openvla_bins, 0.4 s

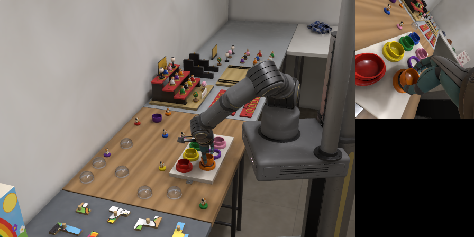R 112 148 1598, 8 89 45, 32 -45 83, 41, tips 13 13 104, 18 67 105, 3 67 105. Base. Camera 936, -3 -88 -46

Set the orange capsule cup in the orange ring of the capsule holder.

127 132 130 134 120 143 85 128 128 128 128 128 128 128 128 128 128 128 128
